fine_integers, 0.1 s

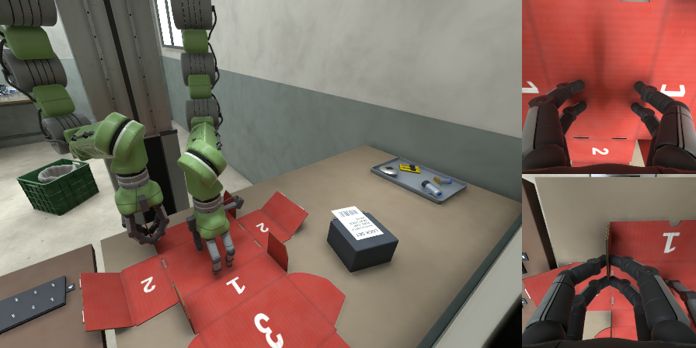R 377 -109 64, 1 0 -100, 2 100 0, 0, tips 18 -6 146, 18 6 146, -18 5 146, -18 -4 146. L 485 3 17, 0 0 -100, 100 -2 0, 71, tips 18 43 147, 18 -43 147, -18 -43 147, -18 44 146. Base. Camera 887 -161 488, -69 53 -50, 61 80 1
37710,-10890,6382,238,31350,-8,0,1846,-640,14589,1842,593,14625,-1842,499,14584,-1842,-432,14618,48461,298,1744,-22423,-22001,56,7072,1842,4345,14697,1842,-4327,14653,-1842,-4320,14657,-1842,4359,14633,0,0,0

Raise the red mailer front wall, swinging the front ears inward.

38072,-10913,6442,235,31391,-3,0,1846,1851,13093,1842,-2943,12096,-1842,-2951,12147,-1842,3103,12081,48221,467,31,-22427,-22042,-123,5624,1842,4341,14702,1842,-3626,14753,-1842,-3671,14777,-1842,4416,14707,10,-5,-2
